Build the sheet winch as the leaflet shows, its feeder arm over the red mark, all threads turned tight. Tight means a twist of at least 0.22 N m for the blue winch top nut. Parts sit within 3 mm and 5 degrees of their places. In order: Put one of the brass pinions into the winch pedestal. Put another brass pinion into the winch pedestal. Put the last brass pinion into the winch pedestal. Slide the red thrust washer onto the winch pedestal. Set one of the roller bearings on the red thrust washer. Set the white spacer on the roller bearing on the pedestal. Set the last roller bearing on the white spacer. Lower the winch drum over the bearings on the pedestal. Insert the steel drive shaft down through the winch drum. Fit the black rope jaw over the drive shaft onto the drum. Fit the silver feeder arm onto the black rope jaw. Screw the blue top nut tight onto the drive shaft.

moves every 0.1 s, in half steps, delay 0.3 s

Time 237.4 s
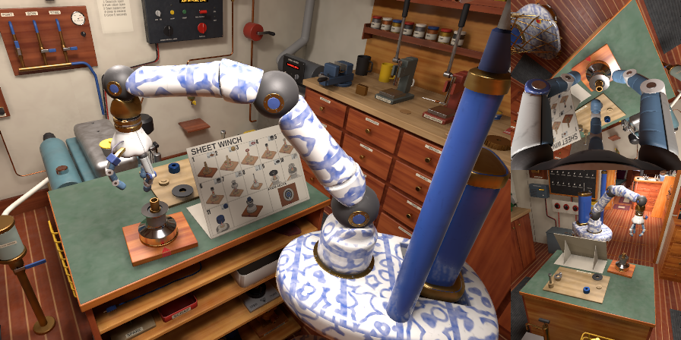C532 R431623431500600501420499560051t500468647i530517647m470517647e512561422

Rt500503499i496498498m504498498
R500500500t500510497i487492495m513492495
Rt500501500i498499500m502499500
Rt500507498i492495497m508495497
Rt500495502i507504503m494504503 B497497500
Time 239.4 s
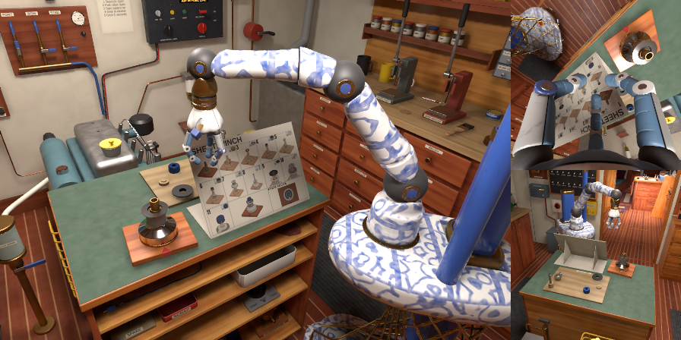C532 R473619456500600500420500560033t500475647i521512646m479512646e552561448

B475475499
R500500500 B480480499
B485485500
B491491500
B496496500
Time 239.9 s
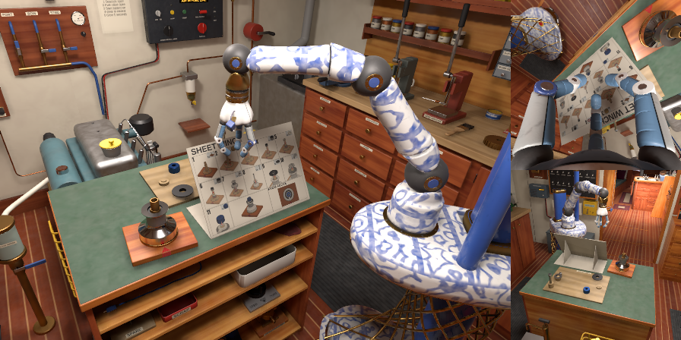C532 R492619468500600500420500560033t500475647i521512646m479512646e571561461

B499495500
B499488500
B497479500
B495471500
B494463500
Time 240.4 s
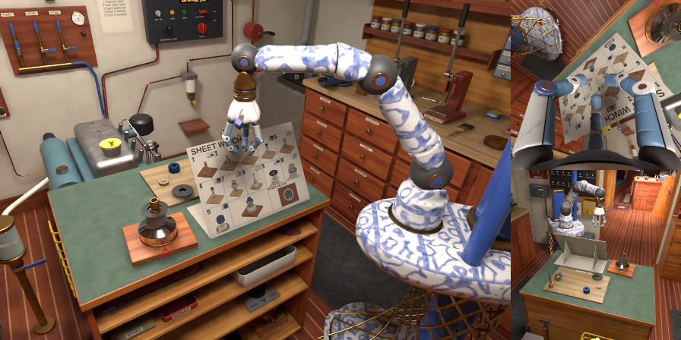C532 R495619471500600501420500560033t500475647i521512646m479512646e577561465

B494457500
B493452500
B492447498
B491442500
B492439503
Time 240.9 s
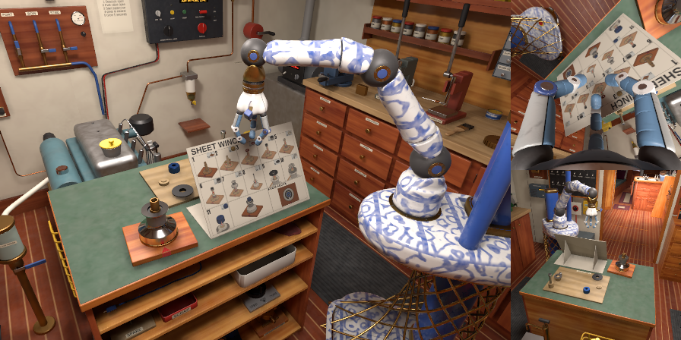C532 R501619487500600501420500560033t500475647i521512646m479512646e582561479

B491442500
R506502492500500500500 B491447500
R503504503 B492451499
B493455499
B494459499
